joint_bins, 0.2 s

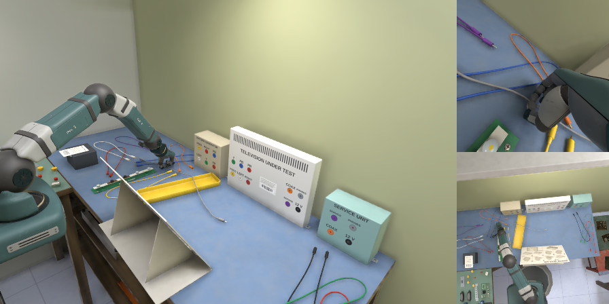R joints -21 63 77 2 16, 704 269 -4, -2 17 -98, 99 13 0, 0, tips 18 38 107, 19 52 108, 7 44 69. Torso joints 623. Base. Camera -24 -836 720, 66 62 -43, 70 -71 5

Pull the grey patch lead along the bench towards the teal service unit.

128 125 130 128 128 0 128 128 128 128 128 128 128 128 127 128 128 128 128
